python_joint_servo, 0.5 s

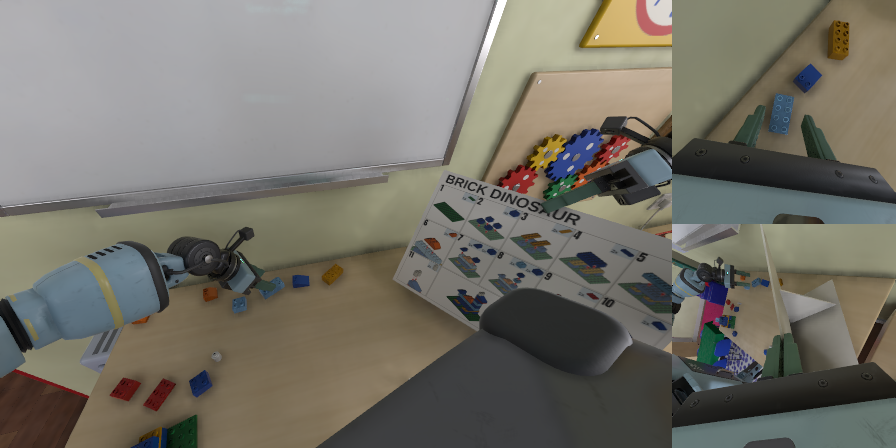R joints 145 117 -90 101 -54 98 -15, 289 -553 320, 43 59 -68, 32 -81 -49, 3. L joints 109 12 -108 70 -74 41 -26, 587 -43 60, 12 -51 -85, -97 -23 1, 51. Torso joints 427. Base. Camera 178 -40 565, 67 -36 -65, -47 -88 0
right.servo_j([2.523, 2.040, -1.570, 1.761, -0.951, 1.707, -0.257])
right.gripper.move(0.003)
left.servo_j([1.901, 0.216, -1.878, 1.228, -1.293, 0.719, -0.462])
left.gripper.move(0.051)
torso.move(0.427)
base.move(0.000, 0.000, 0.000)

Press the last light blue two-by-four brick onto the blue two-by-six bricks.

right.servo_j([2.523, 2.038, -1.570, 1.757, -0.947, 1.708, -0.255])
right.gripper.move(0.000)
left.servo_j([1.876, 0.201, -1.882, 1.198, -1.301, 0.705, -0.468])
